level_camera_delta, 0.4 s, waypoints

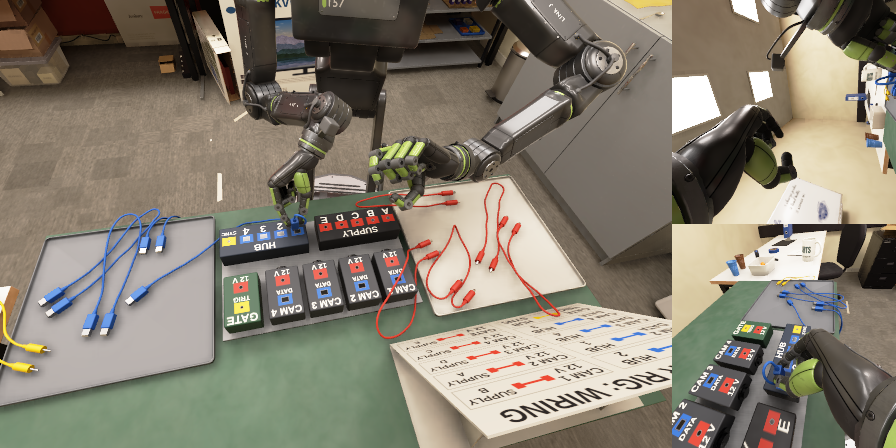R -61 532 374, 16 75 -64, -98 5 -18, 3, tips 14 34 125, 17 59 126, 7 45 62, -10 43 55, -22 42 50. L 93 372 313, -55 11 -83, 69 61 -39, 14, tips 17 -27 107, 17 -67 108, 6 -43 75, -10 -40 66, -22 -39 60. Base. Camera 625, 4 82 56, 100 -5 0

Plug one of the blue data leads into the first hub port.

R502504501498503497497t502517495i501482493m500500501r500499500l500500500 L500500500500500500501t500500500i499500500m500500500r500500500l500500500 B500500500
